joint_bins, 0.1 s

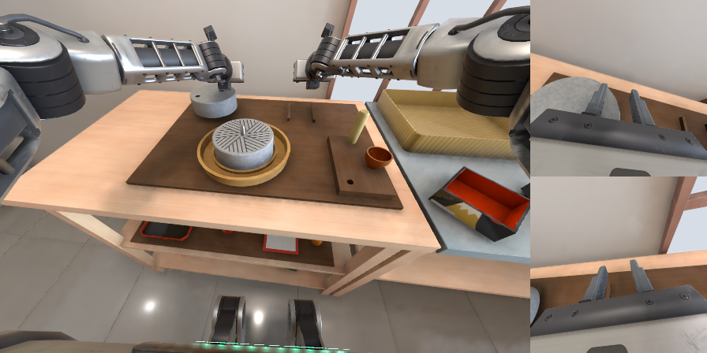R joints 103 10 -123 50 -112 31 64, 765 -109 112, 85 6 -52, 6 -100 -1, 41. L joints 100 17 -115 56 -125 36 69, 761 142 109, 87 -2 -49, -1 -100 2, 40. Torso joints 269. Base. Camera 118 3 340, 66 3 -75, 4 -100 0

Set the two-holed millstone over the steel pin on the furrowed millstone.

128 128 128 128 128 128 128 94 128 128 128 128 128 128 128 93 128 128 128 139
